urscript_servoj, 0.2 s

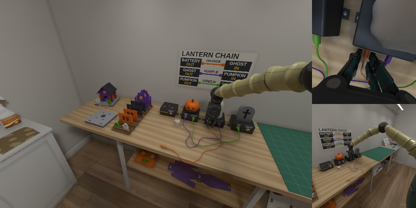R joints 123 21 23 76 -38 -56 34, 902 -289 46, 0 0 -100, -26 -96 0, 22. Torso joints 598. Base. Camera 141 10 612, 86 10 -49, 12 -99 0
servoj([2.1386, 0.3715, 0.3987, 1.3211, -0.6592, -0.9858, 0.5877])
rq_move(206)
set_torso([0.598])
set_base([0.000, 0.000, 0.0000])

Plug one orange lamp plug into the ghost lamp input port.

servoj([2.1398, 0.3711, 0.3973, 1.3235, -0.6601, -0.9831, 0.5902])
rq_move(193)
set_base([0.000, 0.000, -0.0001])
